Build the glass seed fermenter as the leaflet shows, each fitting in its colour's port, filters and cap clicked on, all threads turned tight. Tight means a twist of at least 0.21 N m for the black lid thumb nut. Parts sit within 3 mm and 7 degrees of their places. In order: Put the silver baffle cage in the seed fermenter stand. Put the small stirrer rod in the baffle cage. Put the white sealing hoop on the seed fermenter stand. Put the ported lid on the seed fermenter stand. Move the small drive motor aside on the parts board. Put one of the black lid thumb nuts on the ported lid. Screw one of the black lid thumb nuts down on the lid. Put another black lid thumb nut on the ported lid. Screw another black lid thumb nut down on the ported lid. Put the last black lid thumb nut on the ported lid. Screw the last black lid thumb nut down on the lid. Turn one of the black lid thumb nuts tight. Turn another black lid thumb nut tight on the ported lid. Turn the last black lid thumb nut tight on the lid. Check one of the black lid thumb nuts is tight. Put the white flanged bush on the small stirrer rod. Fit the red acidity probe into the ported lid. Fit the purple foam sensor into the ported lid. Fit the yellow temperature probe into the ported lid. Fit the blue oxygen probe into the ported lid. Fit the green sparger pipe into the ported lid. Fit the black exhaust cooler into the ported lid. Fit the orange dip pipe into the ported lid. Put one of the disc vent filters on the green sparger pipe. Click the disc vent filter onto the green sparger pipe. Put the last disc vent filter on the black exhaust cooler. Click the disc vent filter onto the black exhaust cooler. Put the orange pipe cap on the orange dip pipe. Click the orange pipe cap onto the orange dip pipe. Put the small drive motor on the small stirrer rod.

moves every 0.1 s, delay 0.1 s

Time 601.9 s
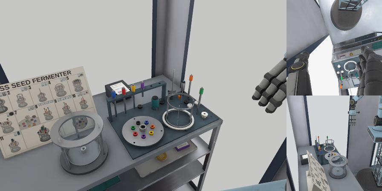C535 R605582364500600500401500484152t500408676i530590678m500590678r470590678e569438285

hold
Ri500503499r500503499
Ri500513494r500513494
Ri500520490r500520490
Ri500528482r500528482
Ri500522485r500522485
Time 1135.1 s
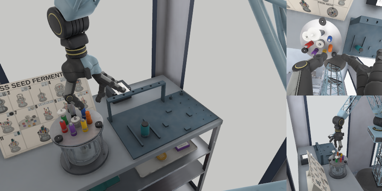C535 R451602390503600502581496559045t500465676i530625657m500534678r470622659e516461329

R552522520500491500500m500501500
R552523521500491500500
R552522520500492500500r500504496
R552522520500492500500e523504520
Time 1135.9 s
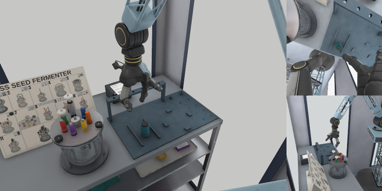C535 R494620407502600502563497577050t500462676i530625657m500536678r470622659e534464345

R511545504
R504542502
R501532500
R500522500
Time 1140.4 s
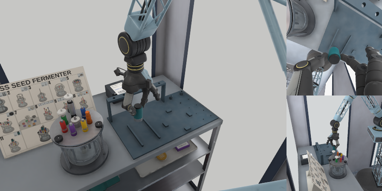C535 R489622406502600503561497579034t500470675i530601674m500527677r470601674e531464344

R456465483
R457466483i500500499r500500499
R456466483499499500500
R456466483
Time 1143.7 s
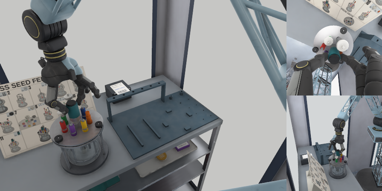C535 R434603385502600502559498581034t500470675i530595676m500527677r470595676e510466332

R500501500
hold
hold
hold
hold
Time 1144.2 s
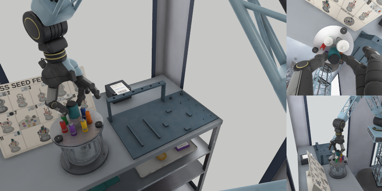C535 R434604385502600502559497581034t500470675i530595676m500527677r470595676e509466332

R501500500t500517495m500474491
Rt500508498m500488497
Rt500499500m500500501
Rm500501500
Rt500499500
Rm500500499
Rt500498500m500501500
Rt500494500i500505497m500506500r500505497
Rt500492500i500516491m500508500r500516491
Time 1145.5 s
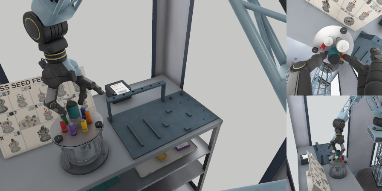C535 R434604385502600502559497581053t500461676i530615665m500537678r470615665e509466332

R500490500r500506495
R500477500i500503497r500502498
R501464499r500505496
R503459497r500504497
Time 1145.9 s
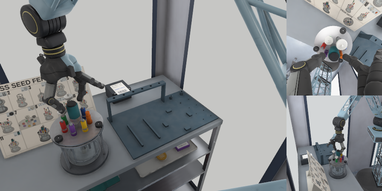C535 R434596385502600502559497581052t500461676i530622659m500537678r470622659e512463329

R507458494i500504496
R513459489i500505496r500500499
R517464486
R517472486r500501499
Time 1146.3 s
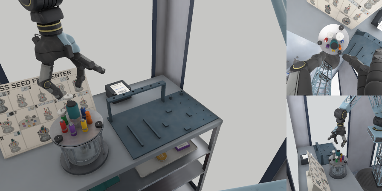C535 R437581382501600502559497581052t500461676i530623658m500537678r470623659e518457324

R513481489i500501499r500503497
R509488493r500503497
R506492495r500505496
R504494497
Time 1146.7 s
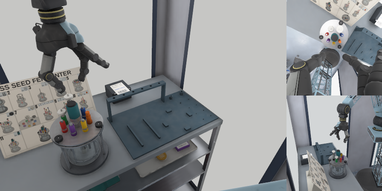C535 R442574378501600502559497581052t500461676i530625656m500537678r470620661e525452317

R502496498r500505496
R501498499
R501499499
hold
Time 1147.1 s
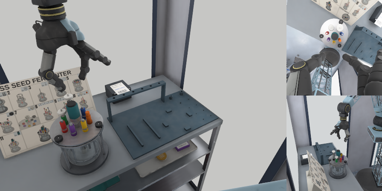C535 R443573377502600502559498581052t500461676i530625656m500537678r470624657e525451316

hold
hold
hold
hold
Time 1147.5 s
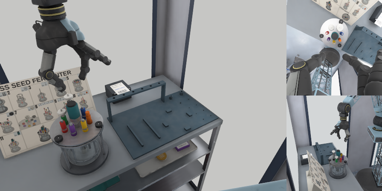C535 R443573377502600502559498581052t500461676i530625656m500537678r470625657e526451316

hold
hold
hold
hold
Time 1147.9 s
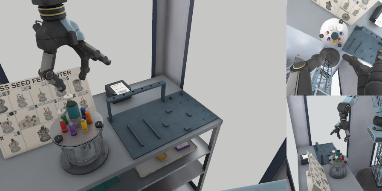C535 R443573377502600502559498581052t500461676i530625656m500537678r470625657e526451316

done
